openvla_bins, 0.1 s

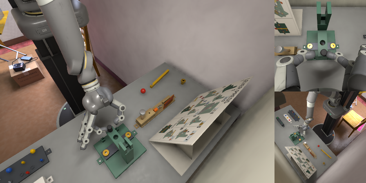R -104 144 589, 34 88 35, -80 46 -39, 31, tips 0 -27 157, 30 123 158, 0 28 161, -30 125 157. Camera 667, 0 -64 -76

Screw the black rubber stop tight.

120 130 126 131 127 129 44 128 128 128 128 128 128 128 127 128 128 128 128
